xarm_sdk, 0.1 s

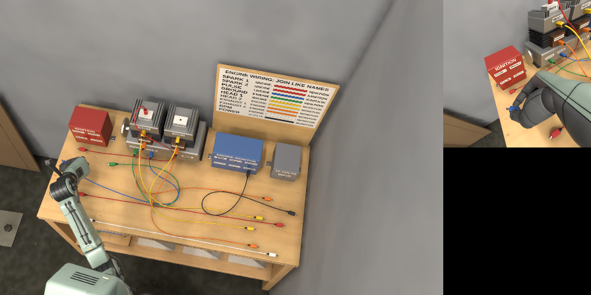R 548 467 116, 17 71 -69, 81 -49 -30, 0, tips 19 43 148, 22 69 150, 8 54 75, -14 52 67. Base. Camera 36 -247 1746, 43 8 -90, 30 -95 6
arm.set_servo_cartesian([547.5, 467.0, 116.2, -156.1, -41.3, 42.4])
arm.set_gripper_position(0)
arm.move_thumb(19.1, 42.9, 148.0)
arm.move_index(21.5, 69.0, 150.0)
arm.move_middle(8.2, 54.3, 75.2)
arm.move_ring(-13.6, 51.8, 67.0)
base.move(0.0, 0.0, 0.0)

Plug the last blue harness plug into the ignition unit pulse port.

arm.set_servo_cartesian([565.9, 469.4, 133.5, -148.9, -39.1, 24.8])
arm.move_thumb(24.3, 76.9, 133.0)
arm.move_index(28.7, 35.3, 133.2)
arm.move_middle(8.2, 54.2, 74.9)
arm.move_ring(-13.6, 51.8, 67.1)
base.move(0.1, 0.0, 0.0)
